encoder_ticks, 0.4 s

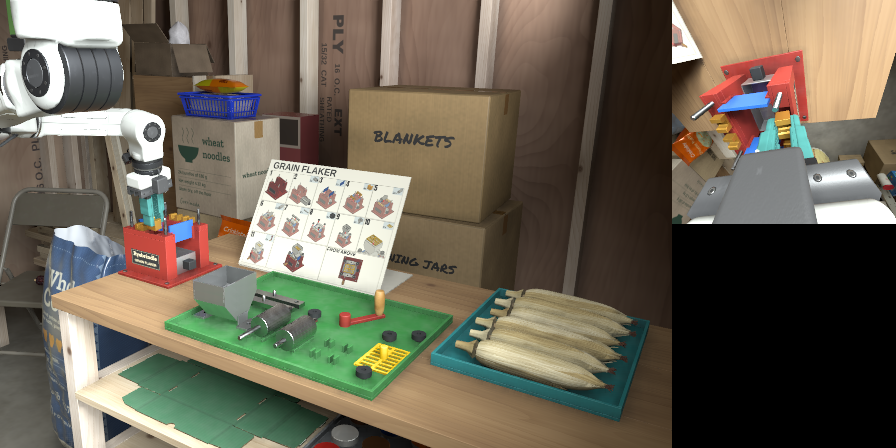R joints -88 77 97 96 -69 -78 80, 727 305 156, 14 10 -99, -99 1 -14, 20. Torso joints 553. Base. Camera -237 -798 544, 82 50 -27, 52 -85 2
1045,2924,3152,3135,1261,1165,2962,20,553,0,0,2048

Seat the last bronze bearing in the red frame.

1045,2916,3156,3129,1263,1167,2966,0,553,0,0,2048
